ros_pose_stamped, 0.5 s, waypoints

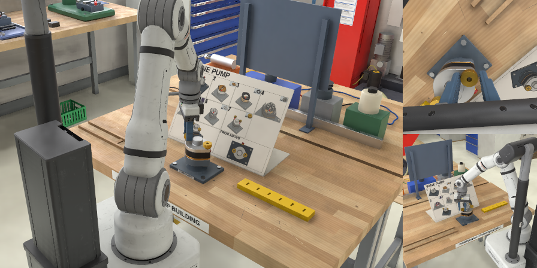R 435 246 968, 0 0 -100, 55 84 0, 32. Base. Camera -474 -720 1675, 63 62 -47, 72 -70 3
pose: {position: {x: 0.4354, y: 0.2460, z: 0.9684}, orientation: {x: -0.284, y: -0.959, z: -0.001, w: 0.003}}
gripper: {position: 0.0321}
base: {forward: 0.0000, left: 0.0000, turn_left: 0.000}

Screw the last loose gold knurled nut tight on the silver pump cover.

pose: {position: {x: 0.4356, y: 0.2459, z: 0.9690}, orientation: {x: -0.482, y: -0.876, z: 0.000, w: 0.003}}
gripper: {position: 0.0181}
base: {forward: 0.0001, left: 0.0000, turn_left: 0.000}
